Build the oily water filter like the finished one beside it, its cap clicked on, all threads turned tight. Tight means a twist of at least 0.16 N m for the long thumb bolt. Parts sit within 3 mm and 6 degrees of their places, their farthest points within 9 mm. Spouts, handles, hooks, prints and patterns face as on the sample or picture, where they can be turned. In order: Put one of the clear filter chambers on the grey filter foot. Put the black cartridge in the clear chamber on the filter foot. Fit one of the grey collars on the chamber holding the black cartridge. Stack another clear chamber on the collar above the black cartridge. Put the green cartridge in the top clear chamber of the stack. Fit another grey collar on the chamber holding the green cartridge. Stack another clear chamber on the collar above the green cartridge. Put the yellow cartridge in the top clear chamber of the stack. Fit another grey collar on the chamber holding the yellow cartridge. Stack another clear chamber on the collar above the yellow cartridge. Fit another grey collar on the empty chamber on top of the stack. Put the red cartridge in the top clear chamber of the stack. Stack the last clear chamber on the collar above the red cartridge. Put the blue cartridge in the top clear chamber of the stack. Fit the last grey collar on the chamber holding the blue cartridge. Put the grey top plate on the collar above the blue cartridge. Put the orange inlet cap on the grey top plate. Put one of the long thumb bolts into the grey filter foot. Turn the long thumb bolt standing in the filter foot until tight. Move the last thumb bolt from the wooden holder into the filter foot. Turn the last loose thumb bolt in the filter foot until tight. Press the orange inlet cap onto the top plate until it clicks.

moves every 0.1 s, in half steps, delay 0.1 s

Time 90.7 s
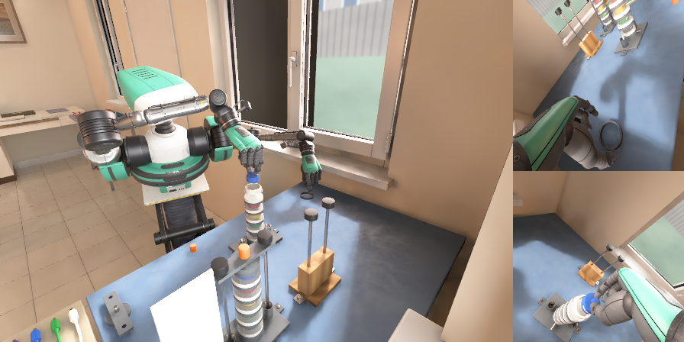C524 R494580426500600500577500436000t516537624i516559626m507545563r490543556l478542551e392544422 L550634501500600500491500600049t515497624i515410625m506457574r490459566l479461560e490601581

L482434462498502515500
L468442439496502525500e553488472
L459458421497502532500
L457472415497502535500
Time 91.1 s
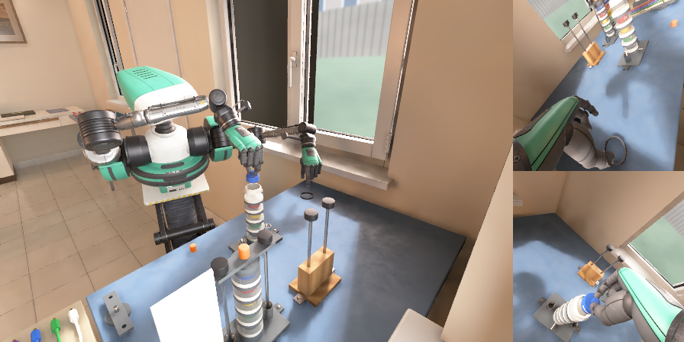C524 R494579426500600500577500436000t516537624i516559626m507545563r490543556l478542551e392543422 L545622494490599499492500600049t515497624i515410625m506457574r490459566l479461560e497598578

L454482412497502538500
L454482412496502537500
L455482413496502537500
L455482413497502535500e550484451
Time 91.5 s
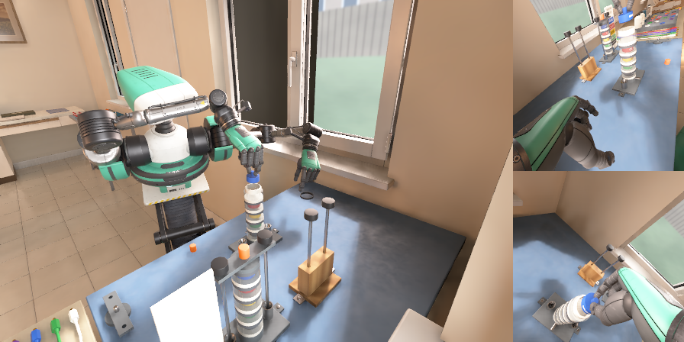C524 R494580426500600500577500436000t516537624i516559626m507545563r490543556l478542551e392543422 L536618479468595498494500600049t515497624i515410625m506457574r490459566l479461560e509593570

L455482413497502535500e547484448
L454482412497502535500e545482445
L454482412496500537500
L452484413497500538500
